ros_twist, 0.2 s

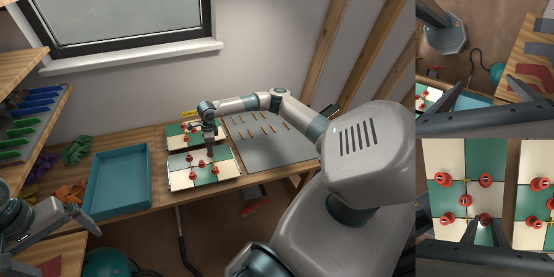R 606 -114 69, 0 0 -100, 81 -58 0, 35. L 435 479 315, 0 0 -100, 0 100 0, 128. Base. Camera 88 289 817, 56 -43 -70, -65 -75 -6

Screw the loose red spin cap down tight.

right_twist: {linear: {x: 0.001, y: 0.001, z: 0.000}, angular: {x: 0.00, y: 0.00, z: 0.97}}
right_gripper: {position: 0.035}
left_twist: {linear: {x: 0.000, y: 0.000, z: 0.000}, angular: {x: 0.00, y: 0.00, z: 0.00}}
left_gripper: {position: 0.128}
cmd_vel: {linear: {x: 0.000, y: 0.000}, angular: {z: 0.00}}
